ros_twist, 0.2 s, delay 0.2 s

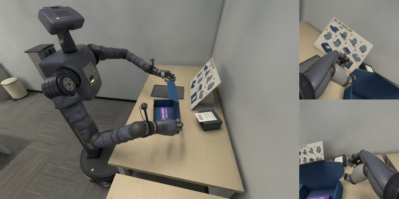R 601 -251 193, 39 73 -56, 92 -34 20, 29, tips 15 25 125, 21 68 125, 4 69 125, -13 69 122, -27 72 109. L 631 159 195, 43 -82 -37, -89 -46 0, 41, tips 15 -19 124, 21 -75 125, 4 -75 125, -12 -75 121, -28 -78 109. Base. Camera 513 -735 721, -5 79 -62, 100 2 -6

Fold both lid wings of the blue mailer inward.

right_twist: {linear: {x: 0.024, y: 0.003, z: 0.001}, angular: {x: 0.30, y: 0.07, z: -0.14}}
right_gripper: {position: 0.028}
right_thumb: {thumb_x: 0.000, thumb_y: 0.000, thumb_z: 0.000}
right_index: {index_x: 0.000, index_y: 0.000, index_z: 0.000}
right_middle: {middle_x: 0.000, middle_y: 0.000, middle_z: 0.000}
right_ring: {ring_x: 0.000, ring_y: 0.000, ring_z: 0.000}
right_little: {little_x: 0.000, little_y: 0.000, little_z: 0.000}
left_twist: {linear: {x: 0.000, y: 0.000, z: 0.000}, angular: {x: 0.00, y: 0.00, z: 0.00}}
left_gripper: {position: 0.041}
left_thumb: {thumb_x: 0.000, thumb_y: 0.000, thumb_z: 0.000}
left_index: {index_x: 0.000, index_y: 0.000, index_z: 0.000}
left_middle: {middle_x: 0.000, middle_y: 0.000, middle_z: 0.000}
left_ring: {ring_x: 0.000, ring_y: 0.000, ring_z: 0.000}
left_little: {little_x: 0.000, little_y: 0.000, little_z: 0.000}
cmd_vel: {linear: {x: 0.000, y: 0.000}, angular: {z: 0.00}}
